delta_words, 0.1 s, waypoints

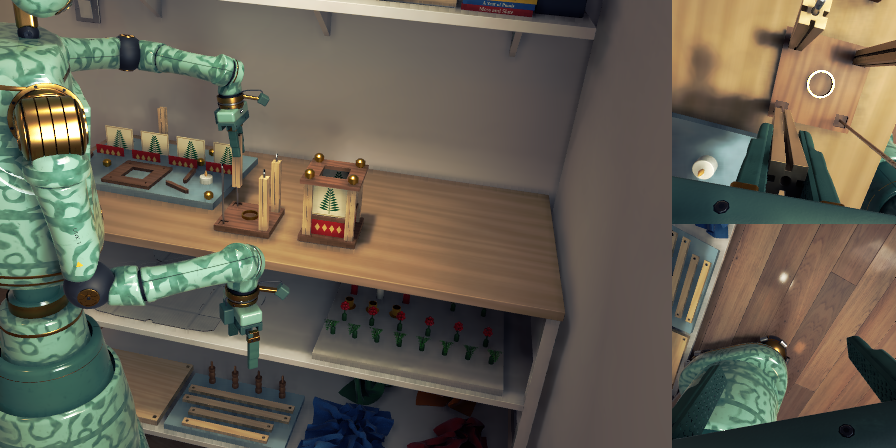R -146 904 1128, 0 100 0, 46 0 -89, 110. L -220 663 1643, 13 99 -2, -20 0 -98, 22. Base. Camera 1625, 3 47 88, 100 -6 0

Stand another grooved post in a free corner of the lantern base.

R up 1 L down 21 tipaway 0 close 21 B499500500
